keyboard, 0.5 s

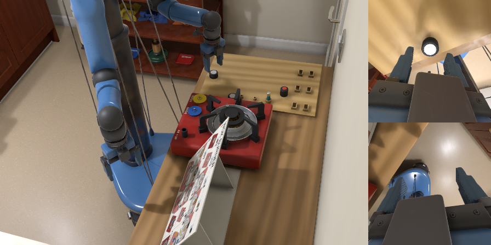R -286 1113 893, 1 100 -5, -84 -2 -55, 94. L 30 1187 1494, 0 100 0, -80 0 -60, 59. Base. Camera 1259, -6 71 70, 100 8 0

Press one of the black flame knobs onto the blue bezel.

L> f41 x9
